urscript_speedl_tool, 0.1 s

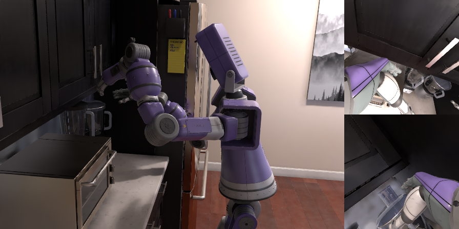R -269 436 1918, -90 18 -39, -43 -25 87, 86, tips 16 -4 124, 21 97 126, 4 97 126, -12 97 121. L -220 281 1477, 0 62 78, 94 -27 21, 96, tips 15 12 123, 21 -106 124, 4 -106 125, -13 -107 122. Camera 796, 1 26 97, 100 -3 0

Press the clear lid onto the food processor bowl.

halt
